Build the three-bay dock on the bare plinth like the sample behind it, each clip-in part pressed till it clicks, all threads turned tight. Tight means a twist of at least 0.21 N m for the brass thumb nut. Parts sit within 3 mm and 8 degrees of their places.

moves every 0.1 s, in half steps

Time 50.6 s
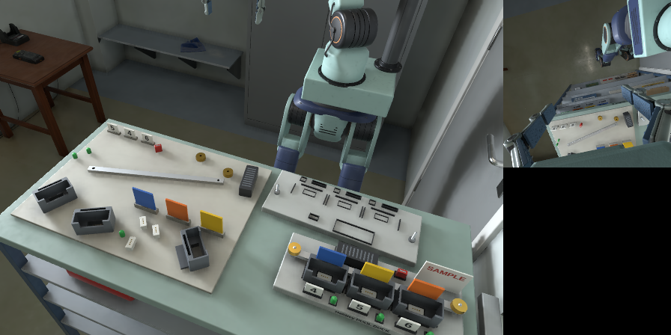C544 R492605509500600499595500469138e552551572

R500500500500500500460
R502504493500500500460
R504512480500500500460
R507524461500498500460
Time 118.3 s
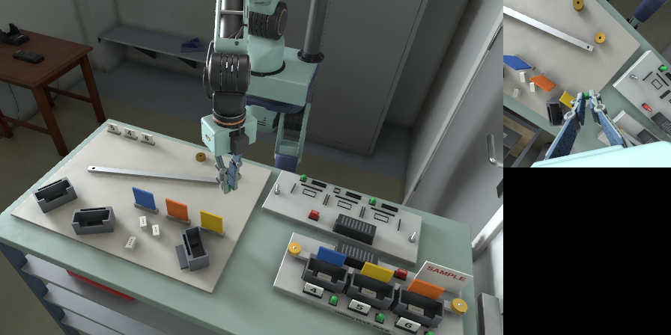C544 R498651392500600499584501555011e498535467

R602500531500496500500
R602500528
R602500528501498499500
R602500528501496499500
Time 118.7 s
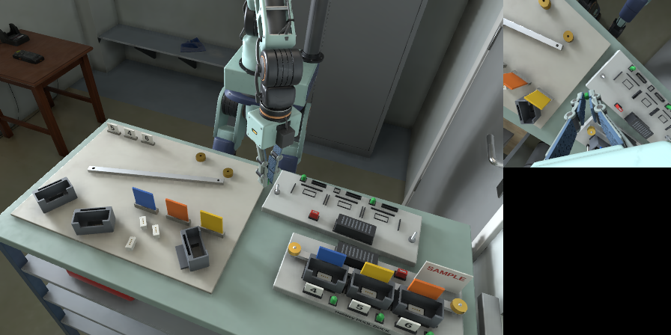C544 R520651399499600499582501557011e507532470

R602500528
R604500530
R601504530500498497500
R601510530500496497500
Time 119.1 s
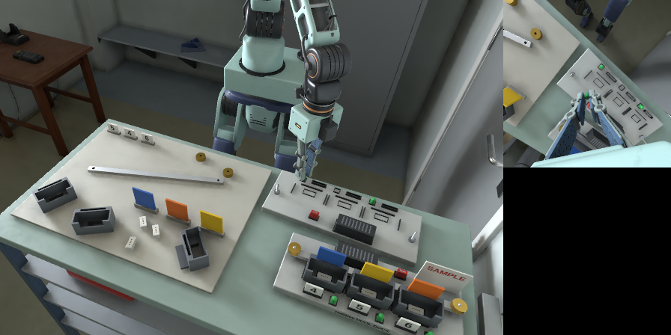C544 R543652405500600499581501558011e515531472

R598518529
R592532526500498500500
R580544522
R556552516
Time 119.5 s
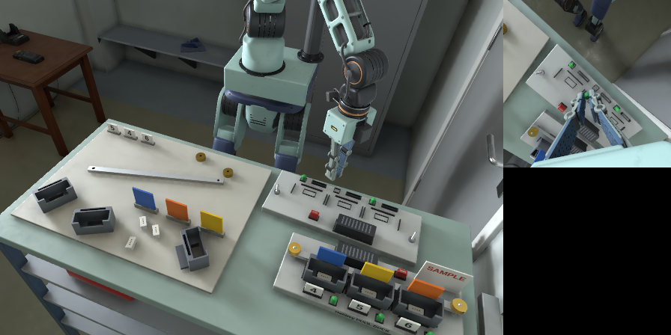C544 R563658411500600499580501559011e523533468

R531552510
R513542505
R503528500
R500514500
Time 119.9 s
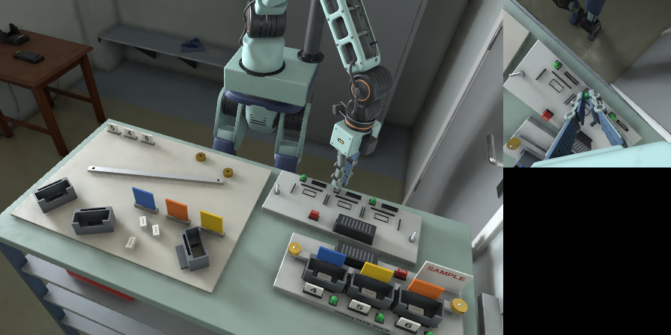C544 R567667412500600499580500559011e527537463

hold
hold
hold
hold
R499504499500498500500
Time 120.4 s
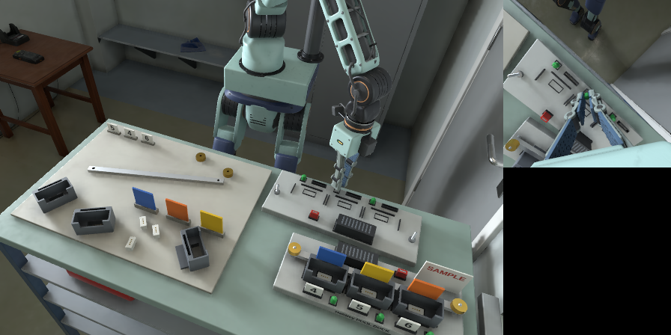C544 R567668412501600499580500560011e527537463

R499510499
R499512499
R500512500
R500512500
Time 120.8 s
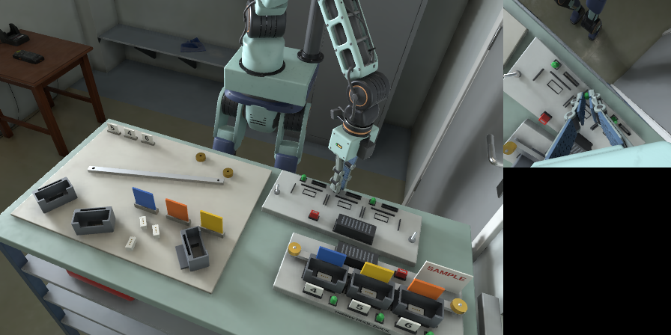C544 R567670412501600499580500560011e527538462

R500510500
R500508500
hold
hold
R500508500
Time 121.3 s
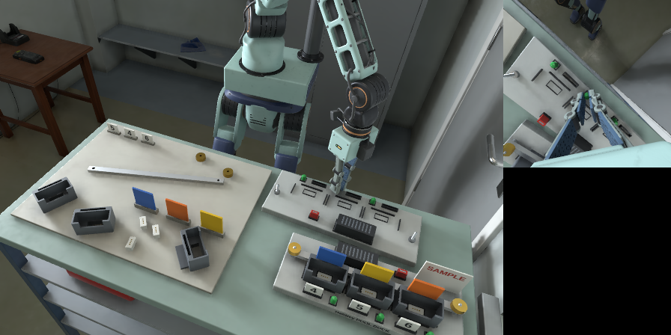C544 R567671412501600499580500560011e528539461

R500514500
hold
hold
R499508499
R499502499
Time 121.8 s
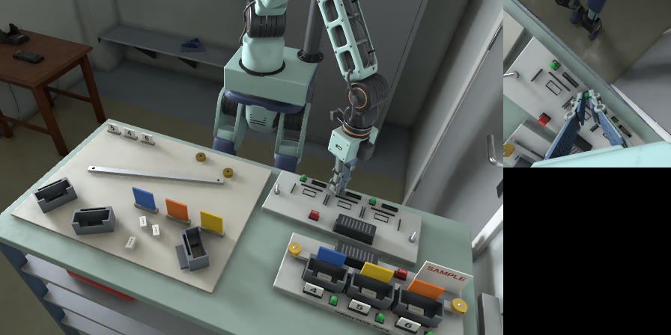C544 R567671412501600499580500560011e528539461

R499498499
R499496499
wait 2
R500500500
hold
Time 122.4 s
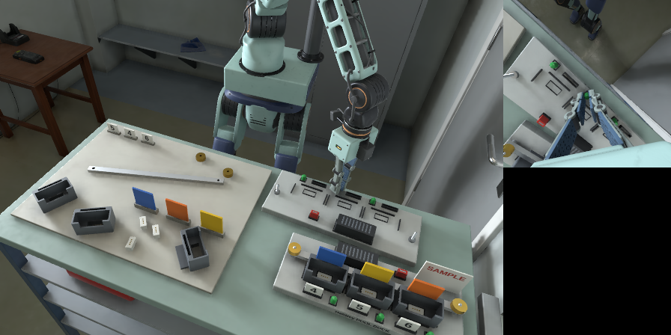C544 R567671412501600499580500560011e527539461

hold
hold
R500500500500500500510
hold
hold
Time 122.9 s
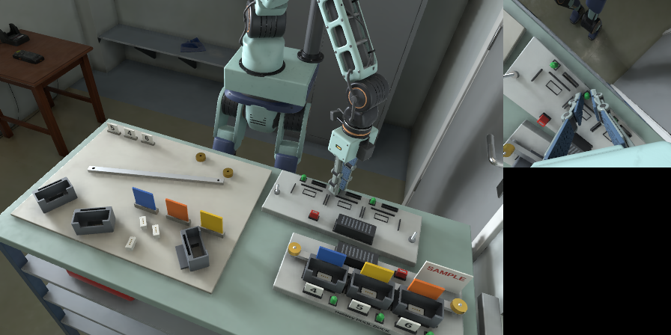C544 R567671412501600499580500560021e528539461

hold
R500494500
R500476500
R493454498
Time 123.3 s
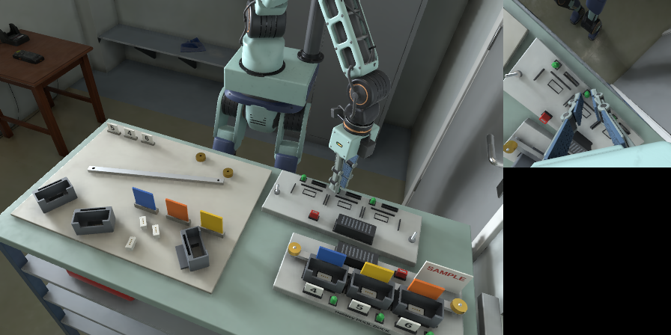C544 R567668412501600499580500560021e527538462

R480432494
R460424486501502501500
R433436478501504501500
R409456472501506499515
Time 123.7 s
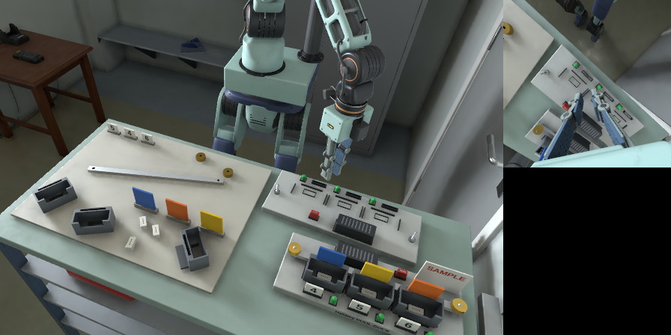C544 R556654409500600499581500559021e521532470

R397474468501508499500
R395486466500508500500
R394494465500510500500
R394498465500510500500
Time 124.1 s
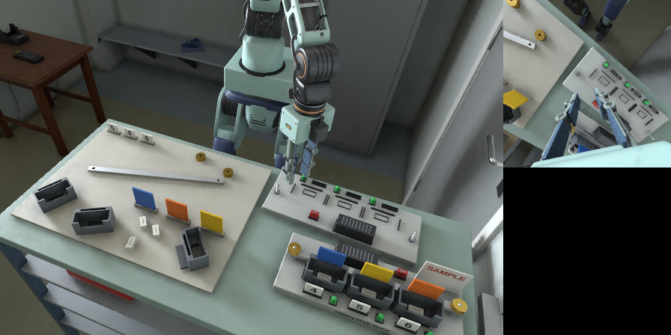C544 R533650401501600499585499553036e512531471

R392502466500512503500
R397502468500512503500
R395500466500510500500
R392500466500510500500
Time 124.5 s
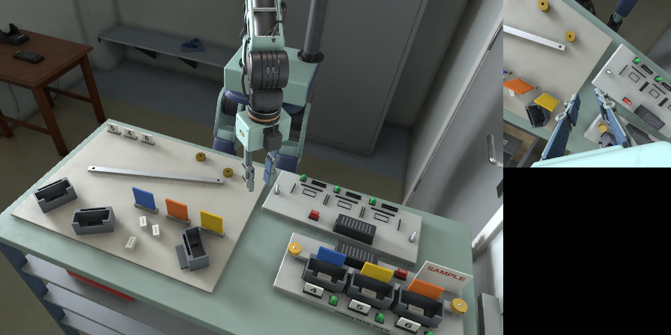C544 R509651394501600500589499546036e504533468

R392500466499512501500
R395500466499512501500
R394500465499512501500
R394502465499510501500
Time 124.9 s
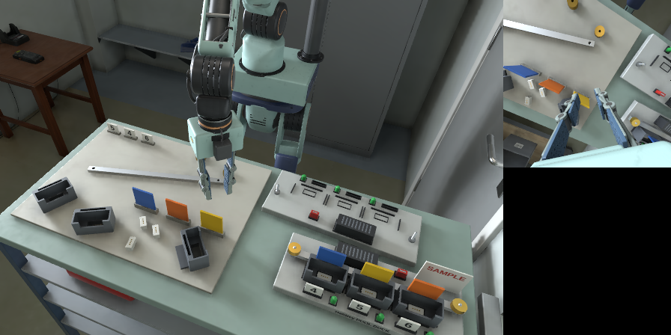C544 R486651386501600499592500538036e495538464

R394502465499510501500
R395504466500508500500
R392508466500508500500
R399520468499508501500
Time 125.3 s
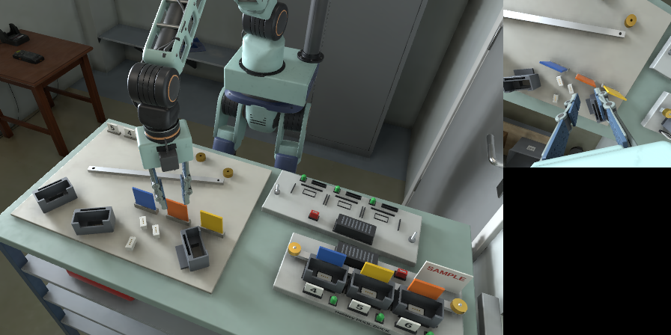C544 R463652379501600499595499532036e485547458

R420538473
R447556481499502501500
R473566492
R493560498
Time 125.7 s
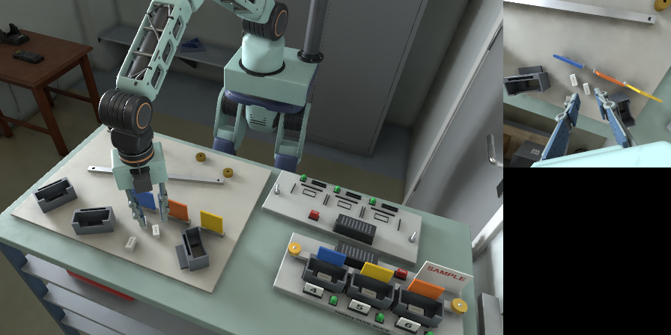C544 R453664375501600499595499530036e479558452

R501542499
R503526500
R501512501
hold
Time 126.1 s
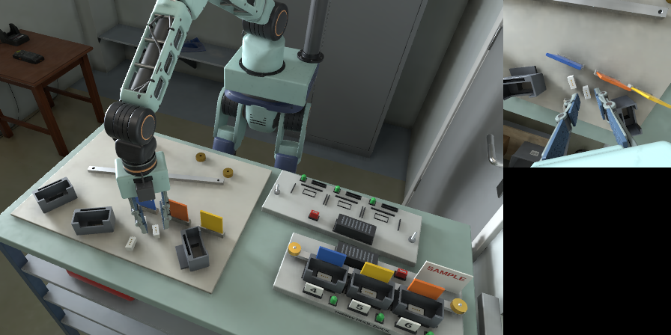C544 R453669375500600499595500530036e478560451

hold
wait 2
R500506500501504501500
R499512501501506501500
R499520501
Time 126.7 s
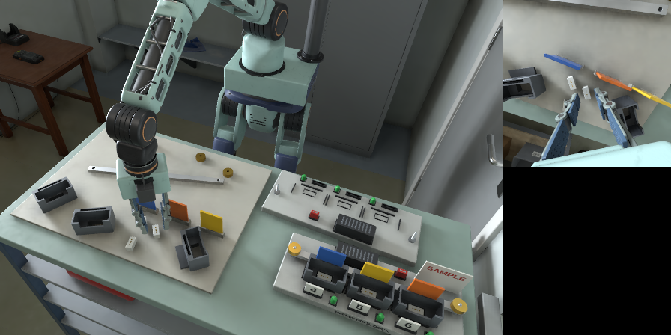C544 R453670375500600499596501528036e478561450

R499524501
R499520501
R500512500
hold
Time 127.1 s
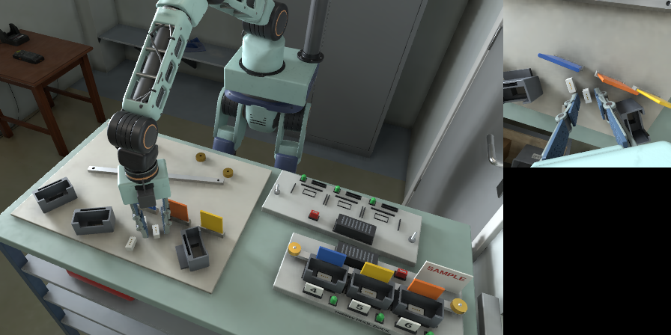C544 R453674376500600499596500528036e478562449

R500502500
R500500500500500500464
hold
hold
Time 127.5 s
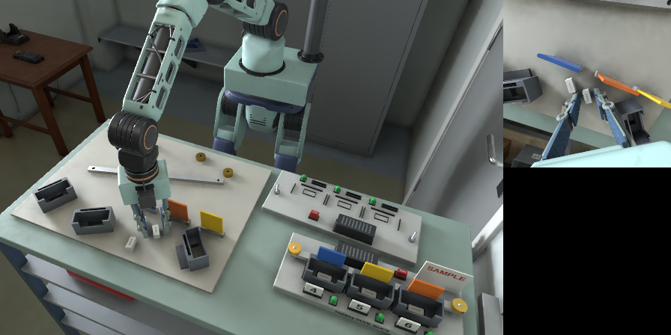C544 R453674376500600499596500528028e478562449

hold
hold
hold
hold
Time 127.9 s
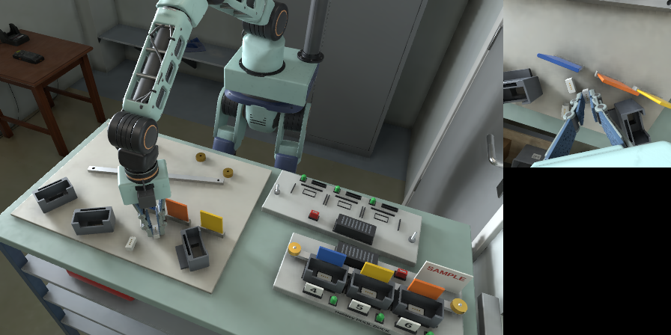C544 R453674376500600499596500528013e478562449

hold
R500484500
R500464500
R500436500
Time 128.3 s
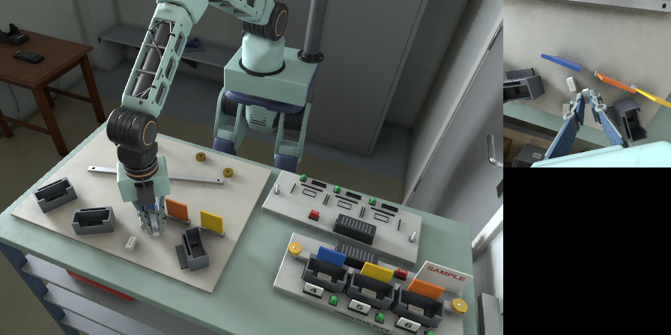C544 R453671376500600499596501528013e478561450

R500416500
R508404500
R524406502501498499500
R558428507501494501500
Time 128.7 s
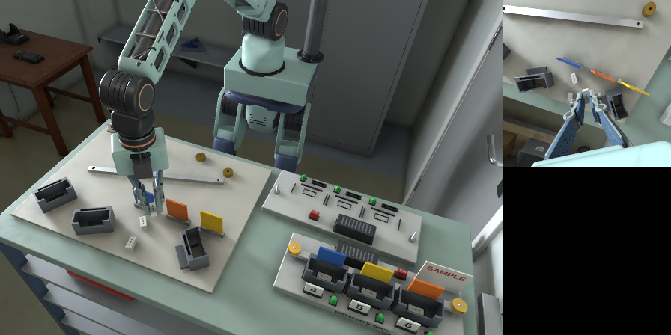C544 R455651376500600499596500528013e482552455

R589456508501488501500
R607478510500484500500
R609490511501484499500
R607496513501482499500
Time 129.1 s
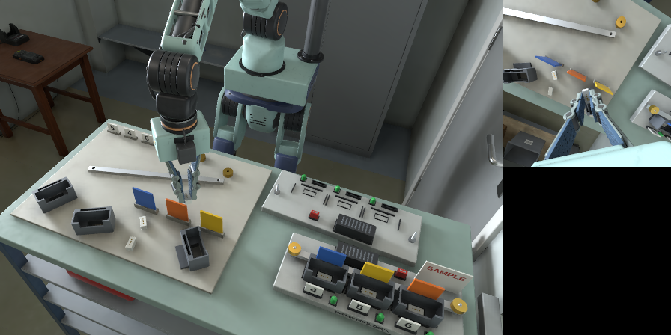C544 R476645378499600499592501538013e491543460

R610498510501480499500
R609500511500478500500
R609500511500478500500
R609500511501476499500
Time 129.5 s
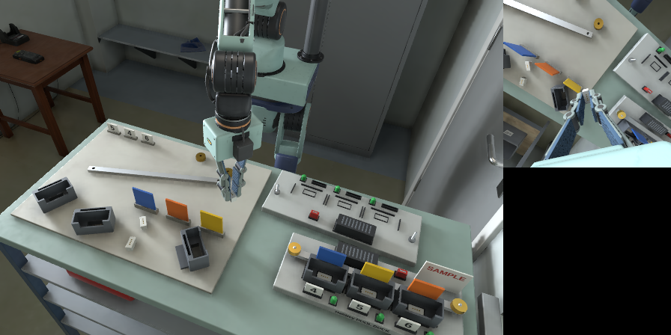C544 R500645381499600499585501552013e500539462

R609500511500476497500
R609500509500476497500
R609498511500476500500
R611500512500474500500
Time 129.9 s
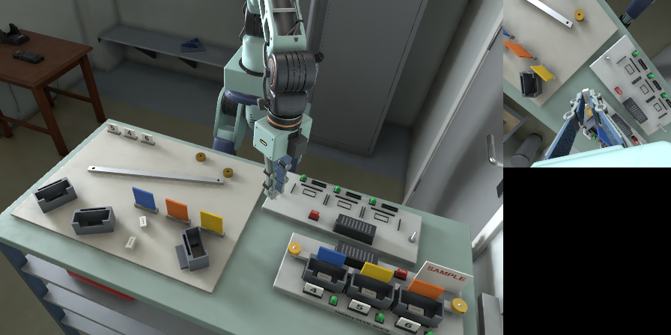C544 R524645383500600499574501567013e508538462

R609500511500474497500
R609500511500476497500
R607500510500478500500
R610500510500478500500
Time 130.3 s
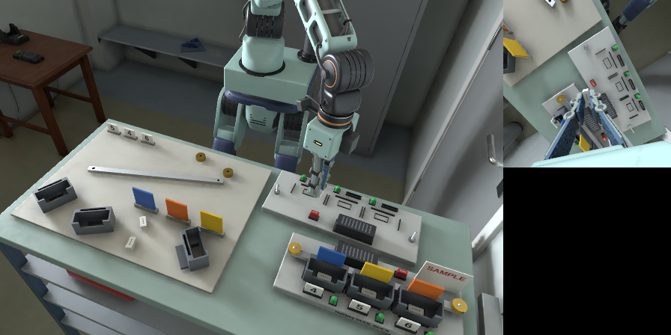C544 R547644386500600499561501579013e516539460

R610502510499478499500
R607506510499480499500e536520480
R609510511501482499500
R604520510501484499500
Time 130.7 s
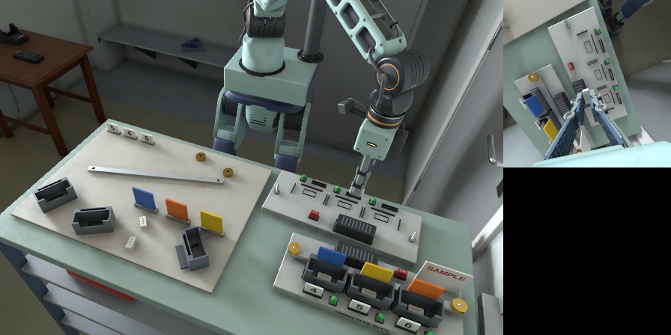C544 R571646388500600500548500588013e525543456

R599532510499484499500
R585552509499488499500
R563568507499494499500
R535574503499496499500
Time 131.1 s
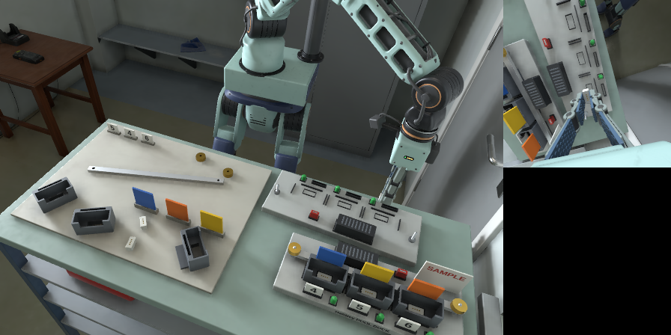C544 R590656391500600500540500592013e535551451

R513564499
R500546500
R499530501
R499514501
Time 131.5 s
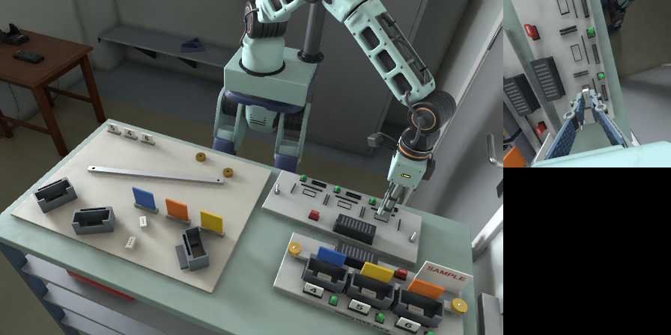C544 R591667391501600499539500592013e537556448

hold
R500500500
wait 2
R499506501501500501500
R499510501
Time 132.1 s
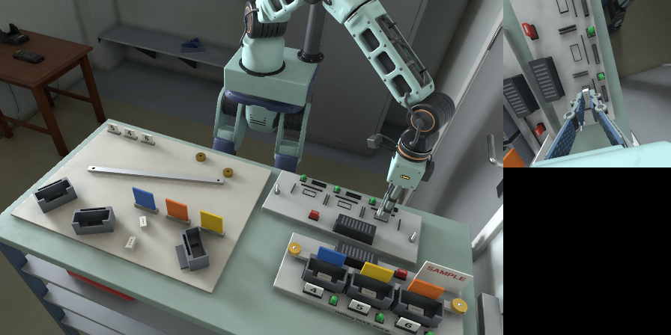C544 R591668391501600500539500592013e538556447

R500514500
R500512500
R500512500
R499510501
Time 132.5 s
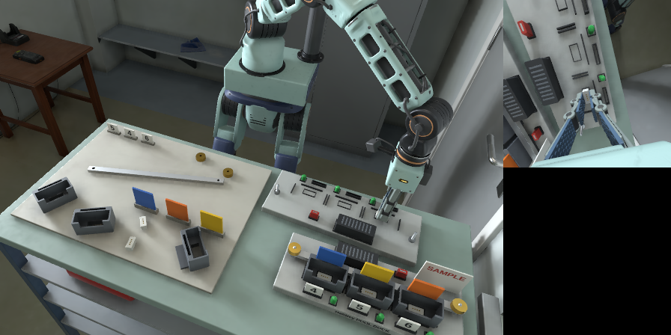C544 R591671391500600500539500592013e538558447

R500506500
hold
hold
R500512500
R500520500
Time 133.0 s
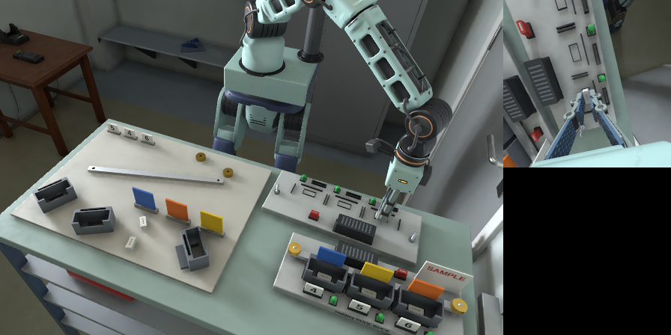C544 R591671391501600499539500592013e538558447

R500528500
R500534500
R500534500
hold
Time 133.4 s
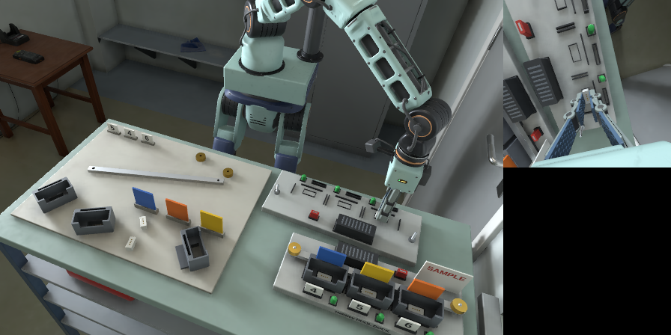C544 R591671391501600499540501592013e539558446

hold
R500522500
R500512500
R500504500
R500496500
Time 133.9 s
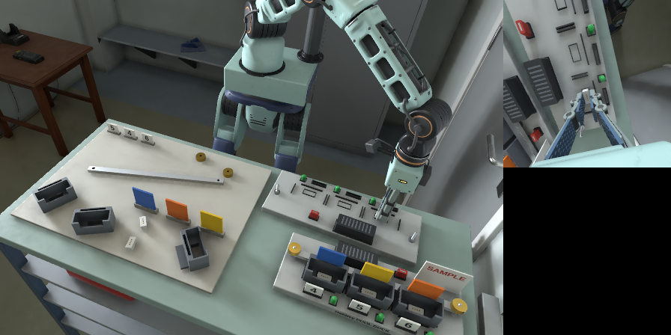C544 R591671391500600499540501592013e538558447

hold
hold
R500494500500500500510
hold
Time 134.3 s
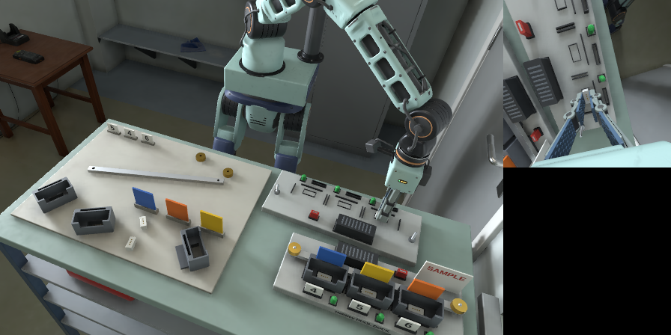C544 R591671391500600499540500592013e538557447

hold
hold
R500500500
R500486500
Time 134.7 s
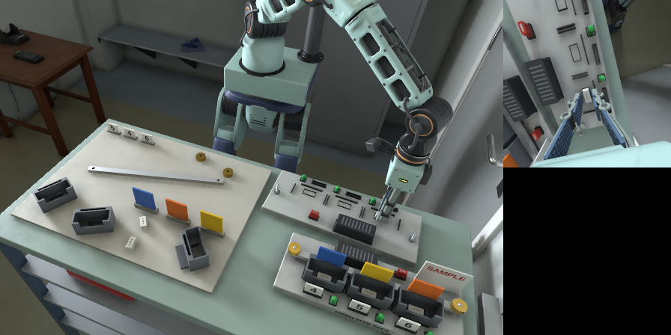C544 R591670391500600499540500592023e538557447

R499466499
R493440498
R482422498
R454422494
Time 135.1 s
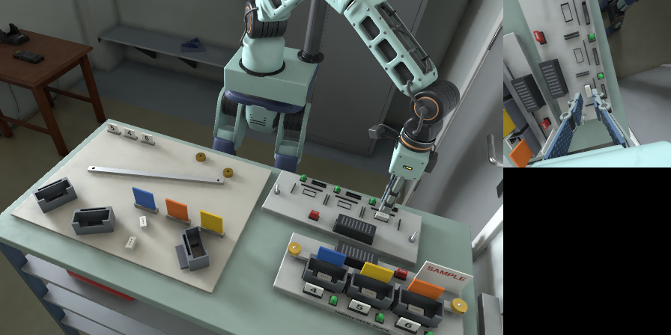C544 R589659391500600499540501592023e536552450

R424436488501498501529
R402458485501496501500
R395476483501494499500
R395488483501494499500
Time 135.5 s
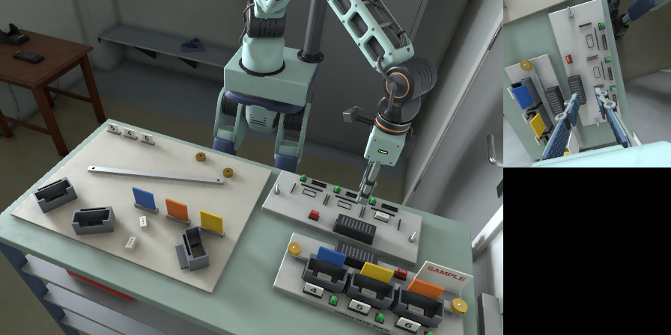C544 R570648388501600499537501593043e524544455

R392494483501494501500
R392498483501494501500
R392502483500494500500
R392502483500492500500
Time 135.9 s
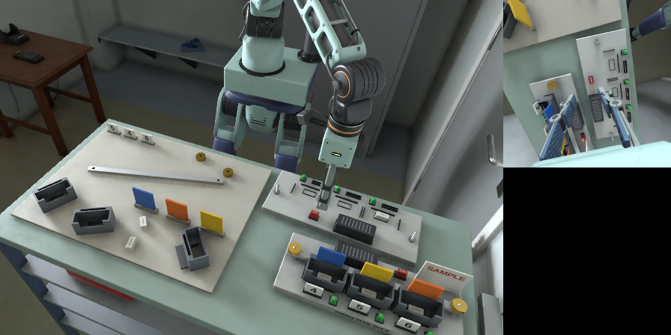C544 R547648384501600500533500595052e513542457

R390500484499492501500
R392500483500492503500
R392500483501494501500
R392500483500494500500
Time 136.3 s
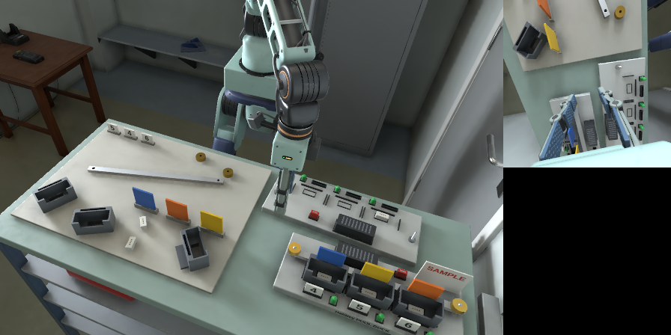C544 R523648380500600500527500596052e502542458

R392500483500492500500
R395500483500492500500
R393502482500492500500
R390500481499492501500
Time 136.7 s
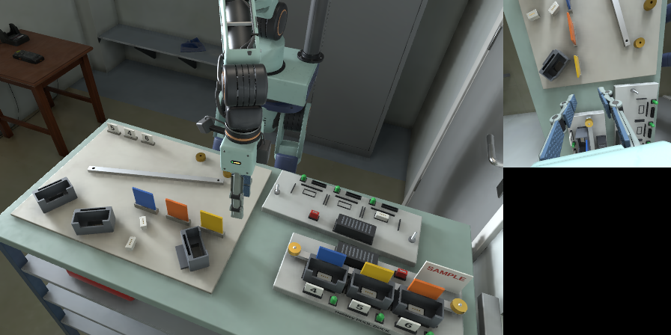C544 R500648376501600500521500598052e492545458

R390500484499492501500
R392500483499494501500
R392502483500494500500
R392504483500494500500
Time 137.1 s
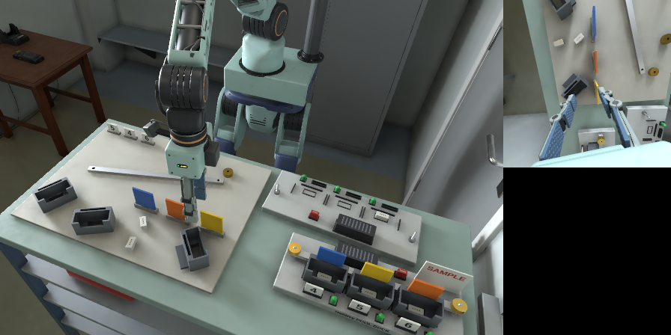C544 R476648372501600499516501599052e483551456

R392508483500494503500
R395518483500494503500
R400530483
R409548484499498501500
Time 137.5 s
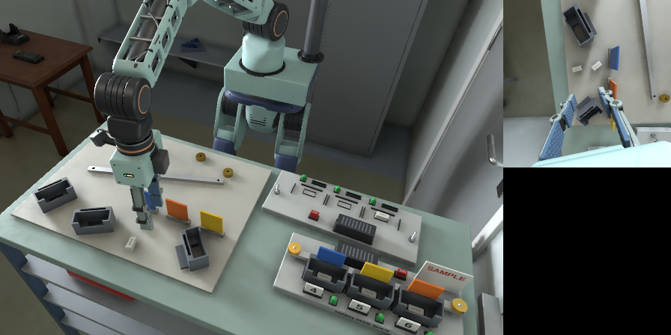C544 R453651369500600500512500599052e474562452

R428560487499496501500
R451566491
R473562495
R489546497
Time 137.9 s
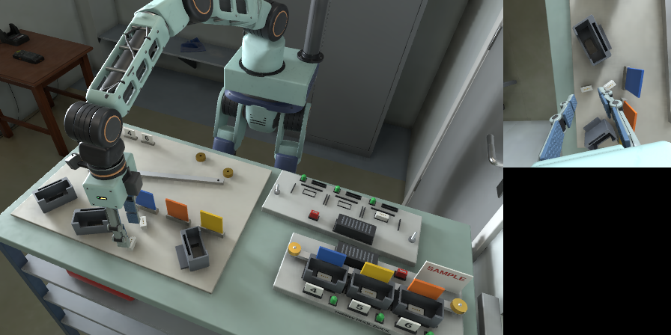C544 R441665367500600500510500599052e469574448

R496528498
R500514500
hold
hold
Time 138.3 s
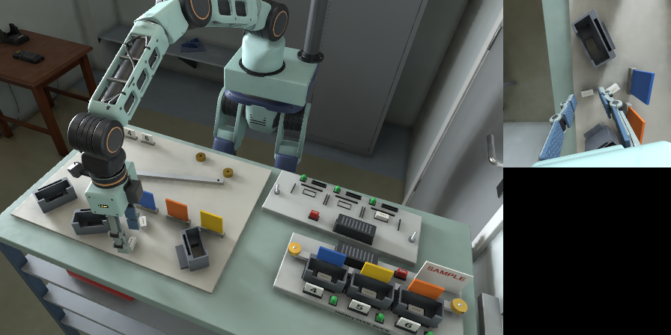C544 R441669367500600499510501599052e468576448

hold
hold
R500506500
R499512501499498499500
R499520501
